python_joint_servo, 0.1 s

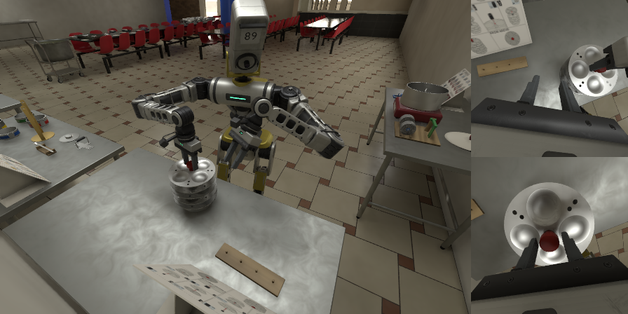R joints 87 30 -79 101 -90 100 94, 428 -90 204, 0 0 -100, -39 -92 0, 47. L joints 72 40 -51 119 -108 92 30, 457 95 284, 44 -35 -83, -63 -78 0, 40. Torso joints 418. Base. Camera 1003 310 740, -75 -28 -60, -34 94 -1
right.servo_j([1.527, 0.519, -1.381, 1.768, -1.577, 1.741, 1.644])
right.gripper.move(0.047)
left.servo_j([1.260, 0.699, -0.885, 2.078, -1.889, 1.598, 0.520])
left.gripper.move(0.040)
torso.move(0.418)
base.move(0.000, 0.000, 0.000)

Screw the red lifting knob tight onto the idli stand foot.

right.servo_j([1.525, 0.519, -1.379, 1.767, -1.577, 1.742, 1.181])
